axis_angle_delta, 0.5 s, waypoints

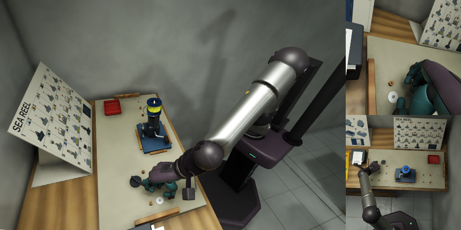R 631 14 910, 9 7 -99, 61 -79 0, 17, tips 17 24 106, 17 70 108, 6 43 74, -10 40 66, -22 39 59. Base. Camera 809 232 1484, -52 -57 -64, -79 61 9

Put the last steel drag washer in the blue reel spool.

position: 0.5 0.9 -2.4; rotation: -0.01 -0.15 -0.99 1.8; gripper: 1.7; thumb: 0.0 0.0 0.0; index: 0.0 0.0 0.0; middle: 0.0 0.0 0.0; ring: 0.0 0.0 0.0; little: 0.0 0.0 0.0
